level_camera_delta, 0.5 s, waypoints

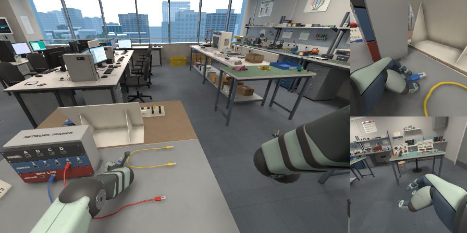R 391 390 379, 17 56 81, 98 1 -21, 19, tips 13 17 104, 13 61 105, 5 36 62, -8 34 56. L -301 626 550, 10 64 76, 99 0 -13, 15, tips 13 -20 104, 13 -59 105, 6 -37 63, -8 -34 56. Base. Camera 1517, 0 52 85, 100 0 0

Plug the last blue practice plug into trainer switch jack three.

R500500500500500500501t500500500i500500500m500500500r500500501 L498500501500500500493t500495500i500505500m500500500r500501500 B500500500
